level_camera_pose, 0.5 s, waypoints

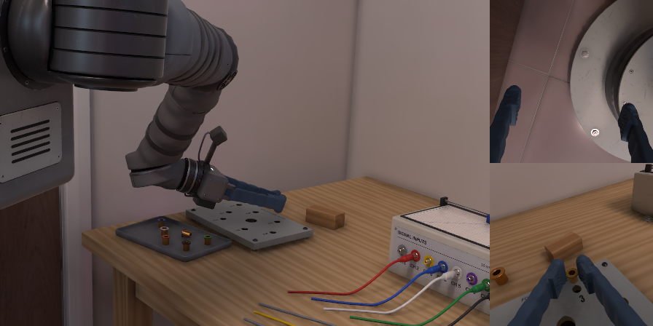R 73 464 1471, 91 32 28, 29 0 -96, 14. L -576 1021 1046, 5 99 11, 74 4 -67, 124. Camera 1304, 1 26 97, 100 -4 0
R518616618591532528529500404014 L356755512505599511574504433124

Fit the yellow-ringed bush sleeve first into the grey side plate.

R518621618591531527529499404010
